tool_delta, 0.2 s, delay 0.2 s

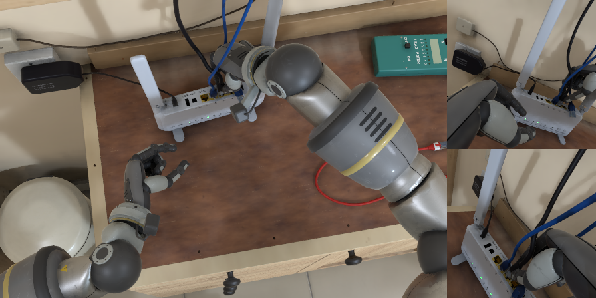R -2 806 355, -13 99 -7, -61 -3 79, 0, tips 12 33 104, 13 48 106, 5 38 52, -9 36 47, -18 35 43. L -76 823 237, 73 42 54, 59 0 -81, 10, tips 12 -24 105, 13 -55 106, 5 -36 62, -8 -34 55, -18 -32 50. Camera 916, 0 96 29, 100 0 0

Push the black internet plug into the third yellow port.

R499500504500500500500t506533481i508465478m500500501r500500500l501499500 L500500500t500500500i500499500m500500500l500500500
